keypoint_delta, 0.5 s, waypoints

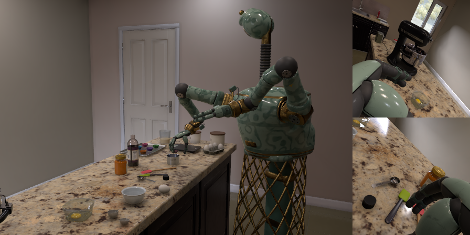R 16 423 1599, -6 95 -30, -98 -11 -15, 45, tips 13 11 104, 18 68 105, 3 68 105. L 94 187 1235, -85 32 42, 43 -2 90, 81, tips 13 10 103, 18 -89 104, 3 -89 105. Camera 1347, 0 15 99, 100 0 0

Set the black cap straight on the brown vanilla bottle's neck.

R502540495444462410448473492t500500500i500500500m500500500 L500500500500500500500500500
